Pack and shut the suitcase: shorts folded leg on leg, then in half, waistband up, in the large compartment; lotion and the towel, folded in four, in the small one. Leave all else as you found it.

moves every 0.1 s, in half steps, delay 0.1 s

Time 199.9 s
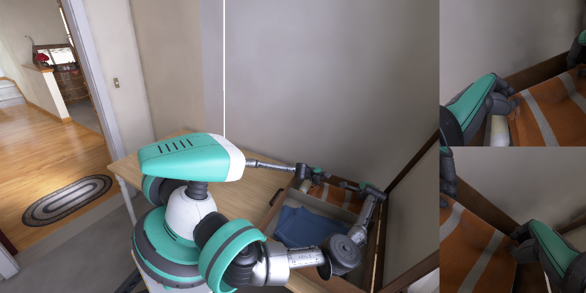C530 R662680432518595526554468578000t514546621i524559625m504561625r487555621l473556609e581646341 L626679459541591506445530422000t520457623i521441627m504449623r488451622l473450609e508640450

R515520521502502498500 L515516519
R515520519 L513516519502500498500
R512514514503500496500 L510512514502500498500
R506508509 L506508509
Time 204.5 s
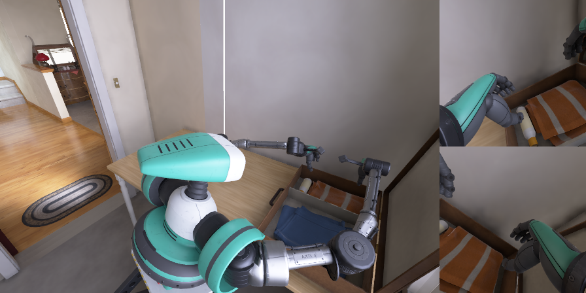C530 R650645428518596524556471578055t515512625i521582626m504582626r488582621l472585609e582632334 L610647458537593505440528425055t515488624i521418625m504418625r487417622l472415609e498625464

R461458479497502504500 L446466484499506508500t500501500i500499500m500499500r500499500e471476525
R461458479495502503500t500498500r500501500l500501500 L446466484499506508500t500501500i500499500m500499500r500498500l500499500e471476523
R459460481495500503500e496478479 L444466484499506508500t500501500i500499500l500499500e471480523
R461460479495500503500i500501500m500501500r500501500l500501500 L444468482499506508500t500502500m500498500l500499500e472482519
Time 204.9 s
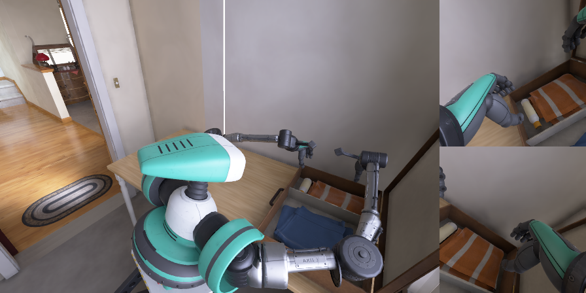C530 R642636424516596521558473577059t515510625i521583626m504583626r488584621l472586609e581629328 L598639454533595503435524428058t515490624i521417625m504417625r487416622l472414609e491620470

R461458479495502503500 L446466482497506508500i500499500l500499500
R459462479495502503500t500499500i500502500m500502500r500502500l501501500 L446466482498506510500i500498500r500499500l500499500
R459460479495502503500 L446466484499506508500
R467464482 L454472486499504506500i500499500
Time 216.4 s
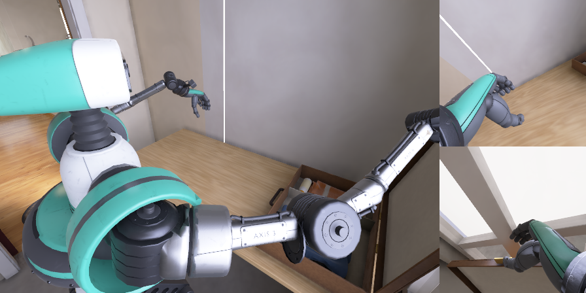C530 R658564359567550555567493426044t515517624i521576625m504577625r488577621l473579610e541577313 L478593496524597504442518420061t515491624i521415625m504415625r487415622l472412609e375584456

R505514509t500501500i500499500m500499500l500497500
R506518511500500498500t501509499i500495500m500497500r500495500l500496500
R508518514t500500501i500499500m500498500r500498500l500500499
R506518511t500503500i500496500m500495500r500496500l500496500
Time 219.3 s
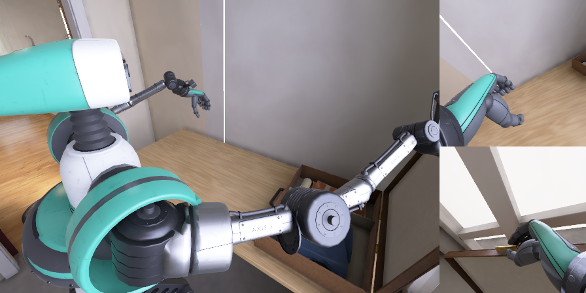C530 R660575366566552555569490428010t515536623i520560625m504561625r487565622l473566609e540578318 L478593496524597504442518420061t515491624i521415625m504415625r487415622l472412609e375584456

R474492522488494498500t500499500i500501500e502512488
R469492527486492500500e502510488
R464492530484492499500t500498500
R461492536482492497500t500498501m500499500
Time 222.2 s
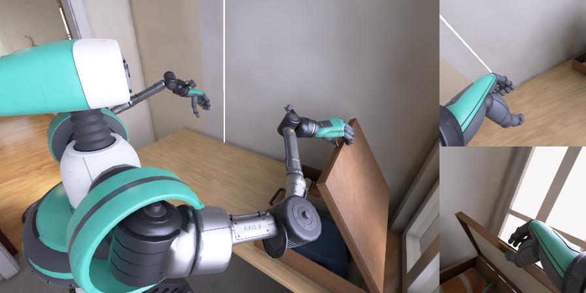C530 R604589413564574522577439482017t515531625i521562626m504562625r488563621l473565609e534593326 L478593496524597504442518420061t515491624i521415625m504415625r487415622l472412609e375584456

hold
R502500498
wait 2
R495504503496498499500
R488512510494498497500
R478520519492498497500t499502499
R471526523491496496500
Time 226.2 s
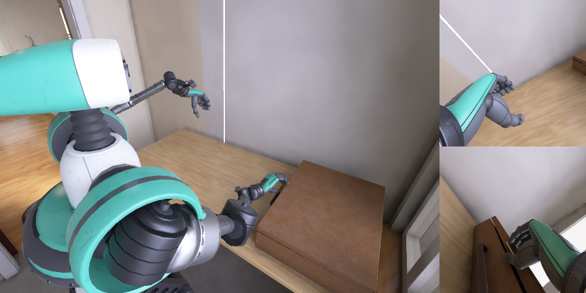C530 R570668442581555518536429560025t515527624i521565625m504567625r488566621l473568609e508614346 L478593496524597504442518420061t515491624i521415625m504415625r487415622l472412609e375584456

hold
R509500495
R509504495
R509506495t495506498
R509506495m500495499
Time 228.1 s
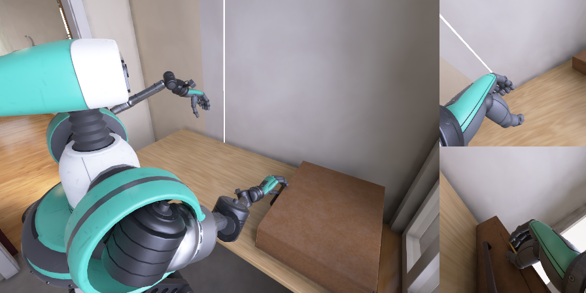C530 R570671442581555518535428560019t513531624i521568626m504562624r487567622l473568609e503615349 L477593496524597504442518420061t515491624i521415625m504415625r487415622l472412609e375584456

R495504495t502496500i500498499m499507501r500502500
R482500497t501494501i500501500m499509501r500504500l500504500
R470496497t501496501m500505501
R466492498t500494500i500506500m500505500r500506500l500506500
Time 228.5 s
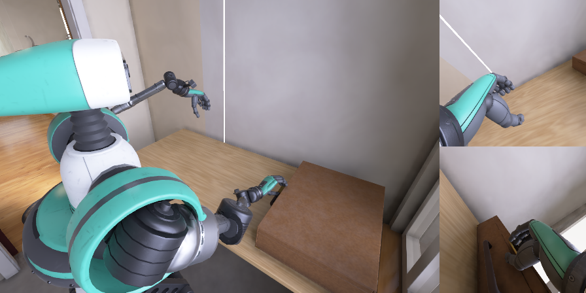C530 R568671441581556517536429561029t515526624i522568625m504570625r487569622l473571609e505616347 L478593496524597504442517420061t515491624i521415625m504415625r487415622l472412609e375584457

R468488498t500498500i499503500m500500499r500502500l500502500
R468488496t500493500i499507500m500505500r500506500l500506500
R467488494t500497500i500502500m500501500r500502500l500502500
R467486494t500493500i500507500m500506500r500506500l500507500
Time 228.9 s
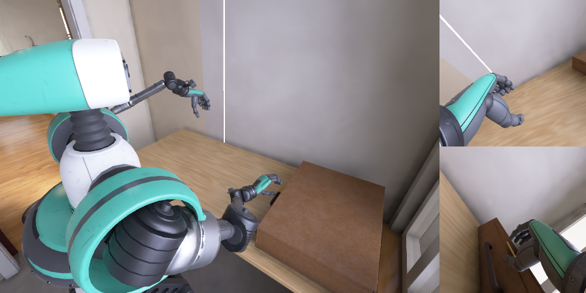C530 R560669441581556517536429560039t515520624i521573625m504574625r487575622l473576609e508617343 L478593496524597504442518420061t515491624i521415625m504415625r487415622l472412609e375584456

R470486497t500498500i500502500m500501500r500501500l500502500
R474484495t500494500i500507500m500506500r500506500l500506500e512496492
R476482496t500498500i500502500m500502500r500502500l500501500
R478478496t500493500i500506500m500507500r500507500l500506500
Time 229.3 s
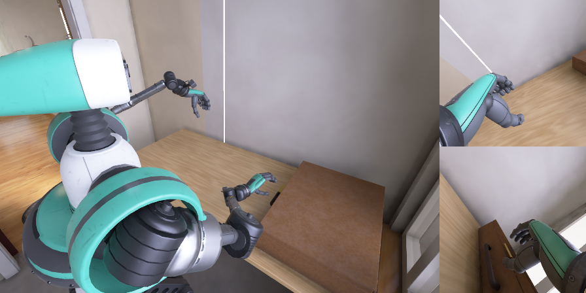C530 R554666440581556517536429560050t515515624i521579625m504579625r487579622l473582609e510618339 L478593496524597504442518420061t515491624i521415625m504415625r487415622l472412609e375584456

R478476496t500498500i500501500m500502500r500502500l500501500
R475472494t500494500i500506500m500506500r500506500l500506499
R473468493t500498500i500502500m500502500r500502500l500502500
R473464493t501493500i500507500m500507500r500507500l500504499
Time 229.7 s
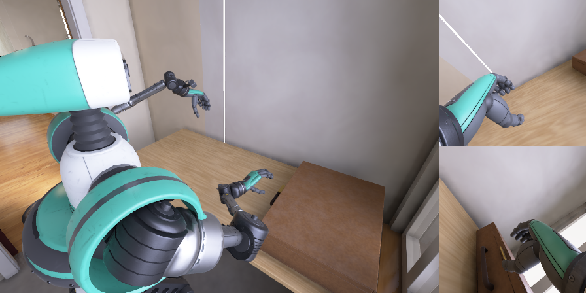C530 R549661439581556517536429560060t514510624i521584625m504584625r487585622l473587609e513617337 L478593496524597504442518420061t515491624i521415625m504415625r487415622l472412609e375584456

R471460493t501497500i500502500m500502500r500502500l500501500
R469460492t500493500i500507500m500507500r500507500l499506498
R467458494t500497500i500503500m500503500r500503500l499503499
R467454492t500493500i500507500m500507500r500507500l500506497e513490496
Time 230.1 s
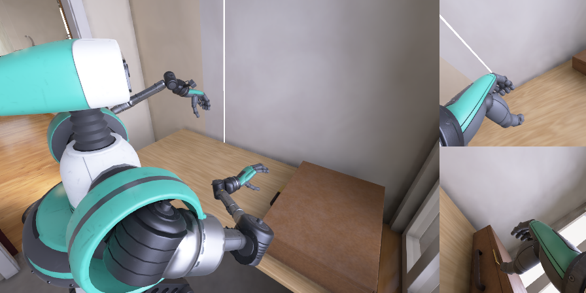C530 R542652437581556517536429560071t515504625i521590626m504590626r487590622l473592608e515617334 L478593496524597504442518420061t515491624i521415625m504415625r487415622l472412609e375584456

R467452492t500497500i500503500m500503500r500503500l500503499
R465452492t500493500i500507500m500507500r500507500l500506497
R465454492t500497500i500503500m500503500r500503500l500502499
R473464493t500493499i500504500m501508500r500508500l500506497
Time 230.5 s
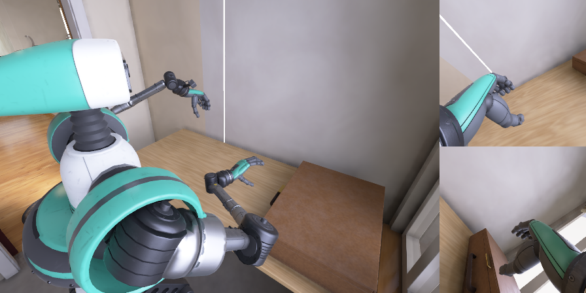C530 R535642435581556518536429560085t515497625i521597626m503597626r487597622l472598606e518615333 L478593496524597504442518420061t515491624i521415625m504415625r487415622l472412609e375584456

R485476495t500493499i500507499m501508500r500507500
R492488497r500506499l500504498
Rl500502499
hold
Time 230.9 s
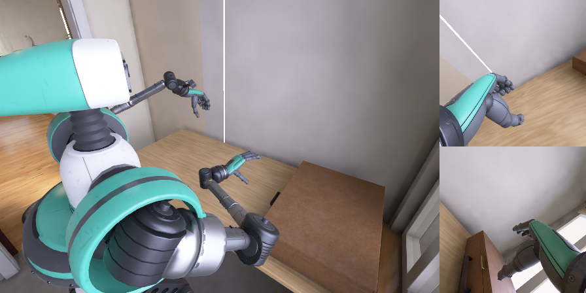C530 R530637434581556517536429560096t515489623i521605625m504606626r487606622l472603603e518615333 L478593496524597504442518420061t515491624i521415625m504415625r487415622l472412609e375584456

hold
hold
R500500500
R500500502
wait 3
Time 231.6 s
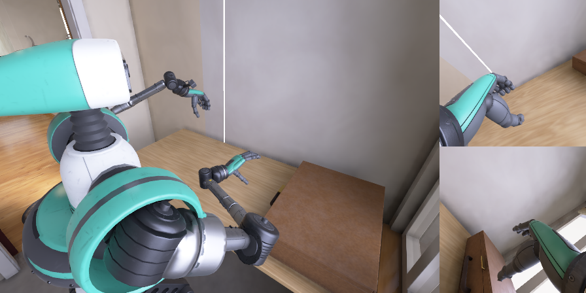C530 R530637435581556517536429560096t515488623i521604625m504606626r487607621l472604602e518615333 L478593496524597504442518420061t515491624i521415625m504415625r487415622l472412609e375584456

hold
hold
hold
hold
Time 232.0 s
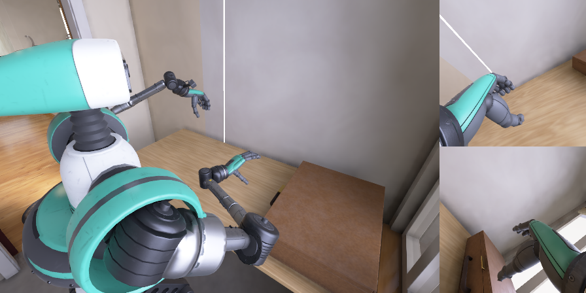C530 R530637435581556517536429560096t515488623i521604625m504606626r487607621l472604602e518615333 L478593496524597504442518420061t515491624i521415625m504415625r487415622l472412609e375584456

hold
hold
hold
hold
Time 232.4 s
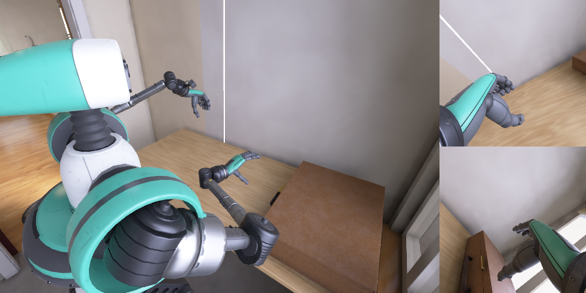C530 R530637435581556517536429560096t515488623i521604625m504606626r487607621l472604602e518615333 L478593496524597504442518420061t515491624i521415625m504415625r487415622l472412609e375584456

done
